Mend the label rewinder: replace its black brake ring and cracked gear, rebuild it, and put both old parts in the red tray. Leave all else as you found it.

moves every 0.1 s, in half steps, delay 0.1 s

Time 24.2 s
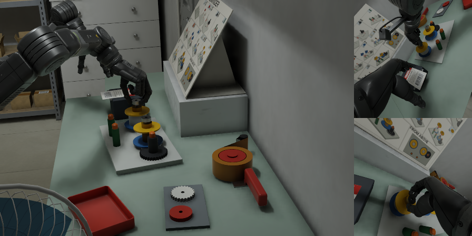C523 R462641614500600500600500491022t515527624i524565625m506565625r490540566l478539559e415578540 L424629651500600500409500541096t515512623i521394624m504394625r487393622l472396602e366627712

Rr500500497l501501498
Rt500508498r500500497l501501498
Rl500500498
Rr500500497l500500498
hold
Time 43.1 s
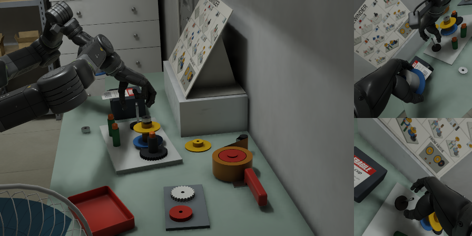C523 R462647614500600500596500529060t515509625i524584625m506584626r490541566l479539560e427600527 L424629654500600500401500512080t515499625i521406625m504402626r487405622l473410609e366625712

R497558498
R498542496t500502500i500497500m500497500
R498524499t500505500i500495500m500495500
R498512499i500495500m500495500
R498504499t500504500i500495500m500495500
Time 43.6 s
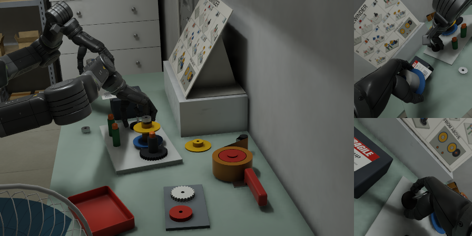C523 R462660614500600500596500529056t515511625i524582625m506582626r490541566l479539560e430607527 L424629655500600500401500512080t515499625i521406625m504402626r487405622l473410609e366625712

Rt500504500i500495500m500494500
Rt500504500i500495500
Rt500503500i500499500m500498500
Rt500509499i499497499m500496498r500500498l500501498
Rt501514498i499494499m500494498r500500497l501500497
Rt501514498i499493499m500493498
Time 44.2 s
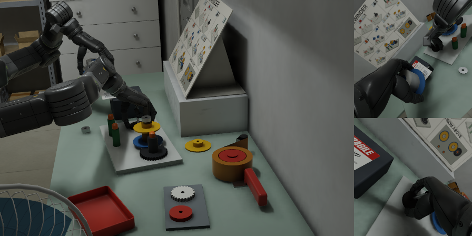C523 R462661614500600500596500529048t515514625i524577625m506578625r490541565l479539559e430608527 L424629655500600500401500512080t515499625i521406625m504402626r487405622l473410609e366625712

Rt501515498i499492499m500491498r500500497l501500497
Ri499491499r500500497
Rl500500498
Rr500500497l500500498
R499498494
Rt500515498r500500497l500501498 Lt501473499i498516501r502505500
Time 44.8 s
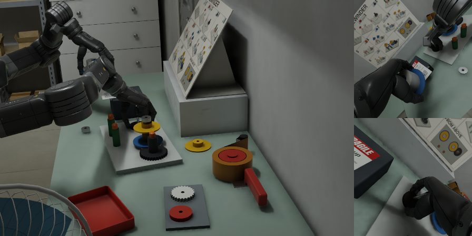C523 R462661614500600500596500529047t515515624i524577625m507577625r490540561l479539554e430608527 L424629655500600500401500512080t515499625i521406625m504402626r487405622l473410609e366625712

hold
hold
R498484496r500501498l500501499
R498468496e494478501
R498446496
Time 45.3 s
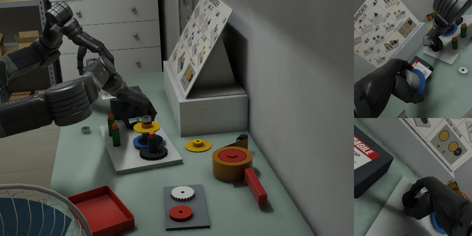C523 R462661613500600500596500529047t516515625i524577625m507577625r490541558l479540552e430607527 L424629655500600500401500512081t516499625i521406625m504402626r488405621l473410609e366625712

R498432496r499501499l500501499
R498424496
R500420497
R500424497
R496430492
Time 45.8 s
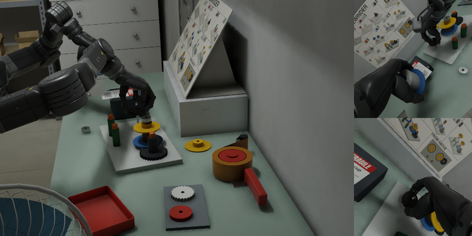C523 R462646613500600500596500529047t516515625i524577625m507577625r490542556l478542551e427600527 L424629655500600500401500512081t516499625i521406625m504402626r488405621l473410609e366625712

R494448465500502500500e487472474
R493466434500506500500
R490480406500508500500
R488488392500510500500
R487492383500510500500
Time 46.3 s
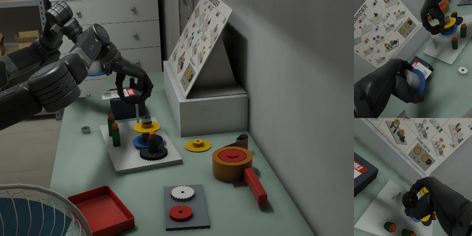C523 R461635602500600500597500525047t515515625i524576625m507577625r490542556l478542551e424595517 L424629654500600500401500512081t516499625i521406625m504402626r488405621l473410609e366626712

R489496385500510500500e471510404
R489500385500510500500e464512403
R488506386500510500500e460518408
R486514385499510502500e456528407 Le496494502
R488520386499510502500e452532412
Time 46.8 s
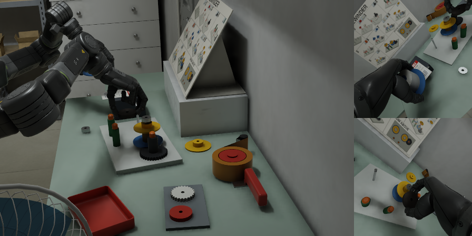C523 R459634573501600501599499517046t515515625i524576625m507577625r490542556l478542551e416598492 L424629654500600500401500512081t516499625i521406625m504402626r488405621l473410609e366626712

R488522386499510502500e447536415
R488524386499510502500e442540419 Lt499473499r500505501
R489524387500510500500e434540422
R489522387500510500500
R488522389500510500500
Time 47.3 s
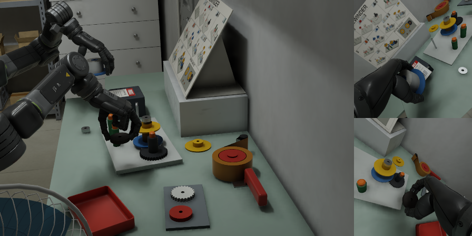C523 R456641544500600500600500508046t515515625i524576625m507577625r490542556l478542551e402607470 L424629654500600500401500512081t516499625i521406625m504402626r488405622l473410609e365625713

R488520389499510502500
R487522388499510502500
R488522389498510499500 Lt499473499i499516501r501504500
R488524389498510499500
R488524389500510500500
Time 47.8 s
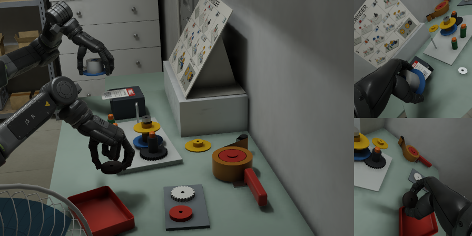C523 R454647516500600501600500499046t515515625i524576625m507577625r490542556l478542551e382619455 L424629654500600500401500512080t516499625i521406625m504402626r488405622l473410609e365625713

R487520393500510500500
R489518397500510500500
R490516419498508499500
R493512441
R495504471
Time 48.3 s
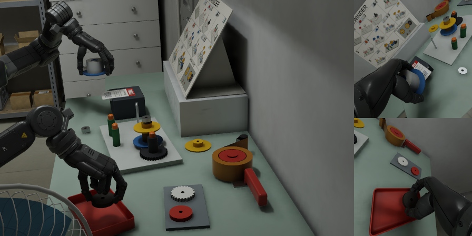C523 R452653490500600501600500491046t515515625i524576625m507577625r490542556l478542551e364628449 L424629654500600500401500512080t515499625i521406626m504402626r488405622l473410609e365625713

R497498490499502502500
hold
hold
hold
hold
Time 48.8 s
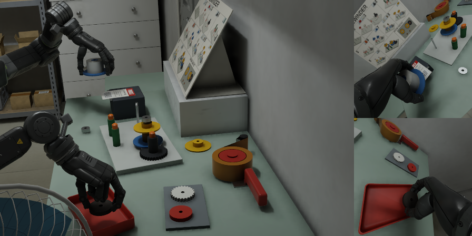C523 R451654486500600500599500489046t515515625i524576625m507577625r490542556l478542551e362628449 L424629654500600500401500512080t515499625i521406626m504402626r488405622l473410609e365625713

hold
R498496503
R498496506
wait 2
R497498500
hold
R497508500t502515498i500493499m499492499r500501499
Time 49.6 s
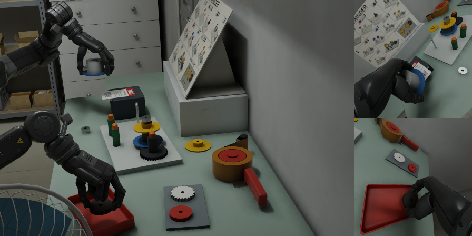C523 R451653486500600500599500490046t515515625i524576625m507577625r490542556l478542551e363628449 L424629654500600500401500512080t515499625i521406626m504402626r488405622l473410609e365625713

R497528500
R497542500
R497544500
R497534500e490508500
R497520500e493508499
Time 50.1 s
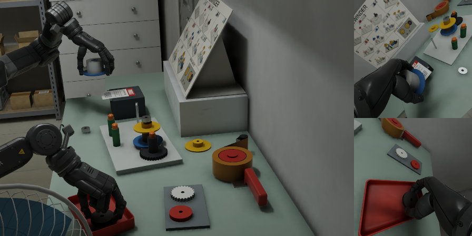C523 R451662486499600500599501490046t516515625i524576625m506577626r490543556l478542551e361629449 L424629654500600500401500512080t515499625i521406626m504402626r488405622l473410609e365625713

R499506502t500508499i499496499m500496499e497508500 Le501502498
R499496502501500498500t499500500i500499500m500499500
Rt500499500i500501500m500501500 L497498500
R496496499t500499500i500502500m500502500
R499486502t500499500i500503500m500503500
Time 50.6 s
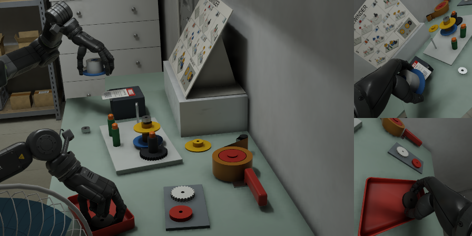C523 R451664486500600500599500490050t515513625i524577625m506578626r490543556l478542551e360630449 L424629654500600500401500512080t515499625i521406626m504402626r488404622l473410609e365625712

R499472502t500498500i500503500m500503500
R499458502t500496500i500505500m500505500r500499504l500499503
R499448502t500498500
R514452501500496500500t500498500i500504500r500498507l501498506
R543468503500488500500m500501499r500499504l500499503
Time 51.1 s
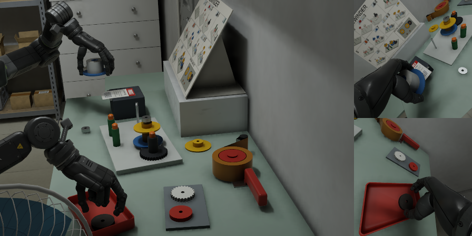C523 R451655486500600501599500490058t515510625i524583625m506584626r490542559l478541553e362630449 L424629654500600500401500512080t515499625i521406626m504402626r488404622l473410609e365625712

R573482507500480500500l500500503
R597490510500476500500r500500502l500500502
R607492510498474499500r500500502
R609492510498472499500r500500502
R606492507500472497500r500500502l501500501
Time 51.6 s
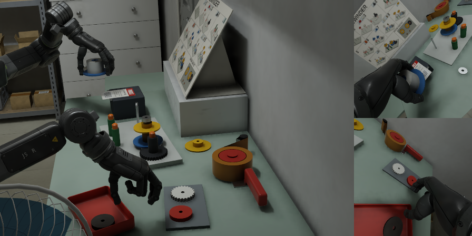C523 R473652488499600500600501509060t515509625i524585625m506584625r490541564l478540558e377623453 L424629654500600500401500512080t515499625i521406626m504402626r488404622l473410609e365625712

R602492506500474497500
R589492506500478497500e574476545
R568494508500484497500l500499501e562480541
R543494503500490497500
hold
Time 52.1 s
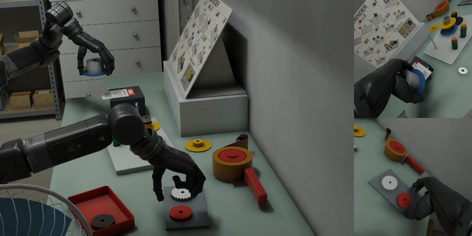C523 R496651490500600500596500528060t515509625i524585625m506584625r490540566l479539559e397616464 L424629654500600500401500512080t515499625i521406626m504402626r488404622l473410609e365625712

R503496500
hold
hold
R495522503
R492546507
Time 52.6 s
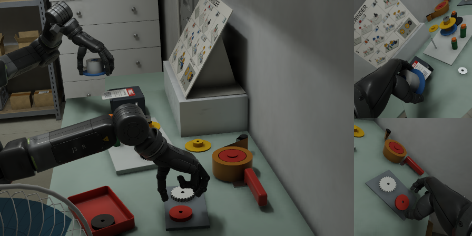C523 R497651490500600500596500529060t515509625i524585625m506584625r490540566l478539560e399616465 L424629654500600500401500512080t515499625i521406626m504402626r488404622l473410609e365625713

R493558505
R496550502t500502500i500497500m500497500
R496532502t500504500i500495500m500495500
R496514502t500504500
R499502502t500504500i500495500m500495500
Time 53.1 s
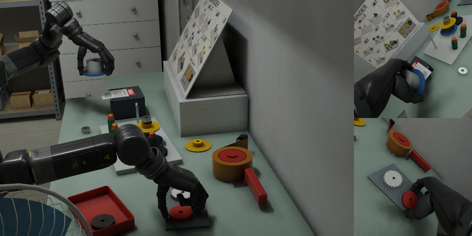C523 R496663490500600500596500529054t515511625i524581625m506581625r490540566l478539560e398620464 L424629654500600500401500512080t515499625i521406626m504402626r488404622l473410609e365625712

Rt500504500i500495500m500495500
Rt500504500i500495500
Rt500499500i499495500m500501500
R497498500t500504500i499498500m500499500
Rt500510499i499496499m500496499r500500498l501501498
Rt501516498i499494499m500493499r500500497
Rl501500497
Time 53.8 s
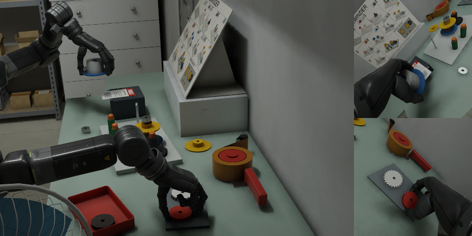C523 R496663490500600500596500529048t515513625i524577626m506577625r490540565l479539559e398620464 L424629654500600500401500512080t515499625i521406626m504402626r488404622l473410609e365625712

Rt501516498i499492499m500492499r500500497l501500497
R499492502m500492498r500500497
R499480502l500500498
R494470518r500500497l500500498
R486468547
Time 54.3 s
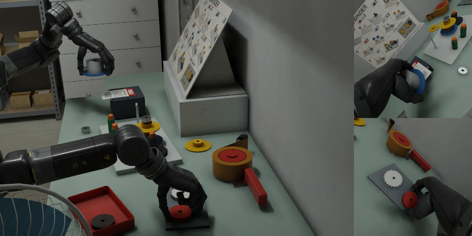C523 R496662490500600500596500528046t515514625i524576625m506576625r490540561l479540555e398620464 L424629654500600500401500512080t515499625i521406626m504402626r488404622l473410609e365625713

R477466578r500501497l500501498e502480504
R472462597
R469460608
R468462609i500492499r500501498l500501499
R469460608
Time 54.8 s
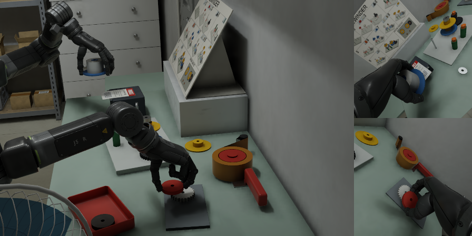C523 R491654509500600500596500528046t515514625i524576625m506576625r490541558l479540552e399616465 L424629654500600500401500512080t515499625i521406626m504402626r488404622l473410609e365625713

R469460608e529470528 Lt500473499i500516501m500509500
R468460609r499501499l500501499e531466535
R468460609e535464543
R468460609e539468548
R469462608e538466552
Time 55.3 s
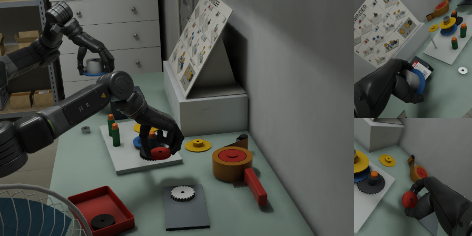C523 R483644536501600500596499528046t515514625i524576625m506576625r490542556l478542551e406609473 L424629654500600500401500512080t515499625i522406626m504402626r488405622l473410609e366625712

R469462608e538466558
R469462608500498500500e536462564
R468470609e534464567
R468478609e533468572
R468486609e532470579
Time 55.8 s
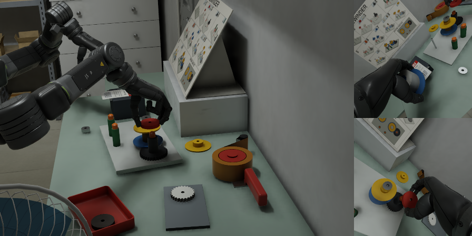C523 R476636564500600500596500529046t515514625i524576625m506576625r490542556l478542551e415600487 L424629654500600500401500512080t515499625i522406626m504402626r488404622l473410609e365625713

R468490612
R466498611
R468502612
R469502611e519482596
R468506605e513484594
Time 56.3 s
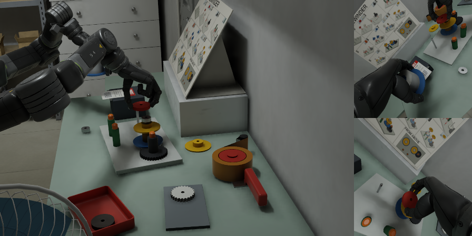C523 R468635592500600500596500529046t515514625i524576625m506576625r490542556l478542551e422594509 L424629654500600500401500512080t515499625i522406626m504402626r488404622l473410609e365625713

R472508590e510494584
R477514568e508502565
R486514540e505504539
R493506515
hold
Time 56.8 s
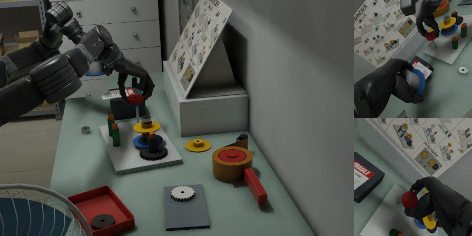C523 R462638613500600499596500529046t515514625i524576625m506576625r490542556l478542551e424592527 L424629655500600500401500512080t515499625i522406626m504402626r488404622l473410609e366625712

hold
hold
hold
hold
R498498496
R499498494
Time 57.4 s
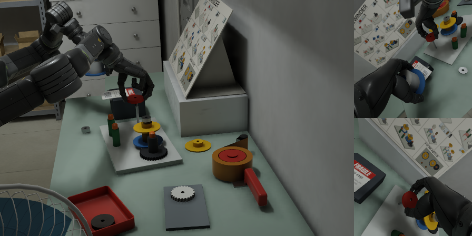C523 R462638614500600500596500529046t515514625i524576625m506576625r490542556l478542551e424592527 L424629654500600500401500512080t515499625i522406626m504402626r488404622l473410609e366625712

R499498494
hold
hold
R501500498
R501502498
R501502498
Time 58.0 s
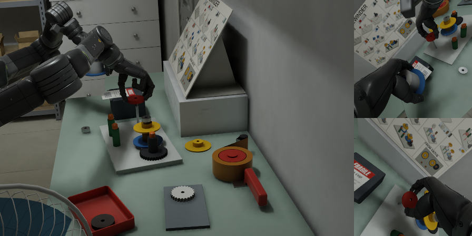C523 R462638613500600500596500529046t515514625i524576625m506576625r490542556l478542551e424592527 L424629654500600500401500512080t515499625i522406626m504402626r488404622l473410609e366625712

hold
R498500499
R498504499
R497508498
R497508498
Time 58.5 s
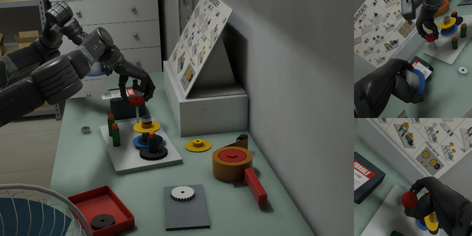C523 R463640614500600500596500529046t515514625i524576625m506576625r490542556l478542551e425593527 L424629654500600500401500512080t515499625i522406626m504402626r488404622l473410609e366625712

hold
R500500497
hold
Lt501473499i498516500
hold
R497510498
